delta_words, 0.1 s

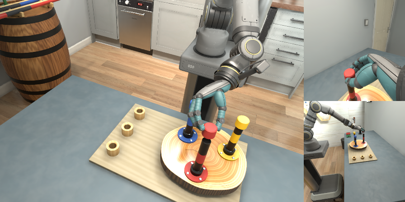R 150 347 332, 2 64 -77, -100 -2 -4, 24, tips 13 20 104, 21 58 105, 5 56 105. Base. Camera 577, 4 64 76, 100 -6 0

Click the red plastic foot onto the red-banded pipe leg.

R left 1 down 19 near 5 tipaway 0 close 15t502513497i498490497m500496499
